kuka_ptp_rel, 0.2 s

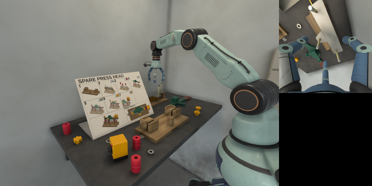R joints 36 39 52 7 81 38, 498 -359 184, -1 2 -100, 25 -97 -2, 101, tips 0 -59 146, 50 29 147, -51 29 147. Torso joints 188. Base. Camera 123 639 391, 44 -85 -29, -89 -46 1

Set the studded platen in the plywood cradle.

PTP_REL {A1 -0.09, A2 1.05, A3 0.46, A4 0.03, A5 -1.35, A6 1.48}
GRIP(101.0)
